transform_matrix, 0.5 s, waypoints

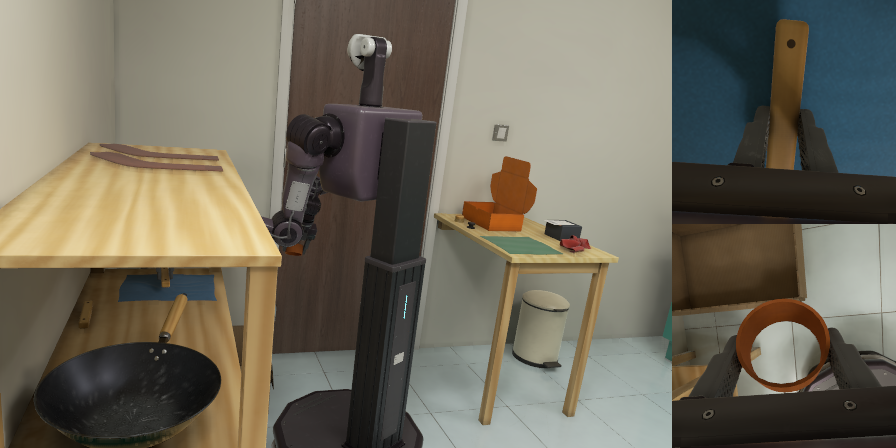R 435 -71 781, 37 -3 -93, -49 -86 -16, 66. L 389 493 798, 17 -10 -98, -43 -90 2, 23. Base. Camera -1060 1256 1409, 67 -70 -25, -70 -71 9
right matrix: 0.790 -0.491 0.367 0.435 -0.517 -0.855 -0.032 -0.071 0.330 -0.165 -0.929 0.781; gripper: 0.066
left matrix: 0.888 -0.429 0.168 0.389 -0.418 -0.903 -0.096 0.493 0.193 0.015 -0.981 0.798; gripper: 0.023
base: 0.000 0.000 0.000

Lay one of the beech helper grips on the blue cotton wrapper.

right matrix: 0.790 -0.491 0.368 0.435 -0.517 -0.855 -0.032 -0.071 0.330 -0.165 -0.929 0.781; gripper: 0.064
left matrix: 0.833 -0.523 0.180 0.401 -0.509 -0.853 -0.121 0.488 0.217 0.009 -0.976 0.792; gripper: 0.010
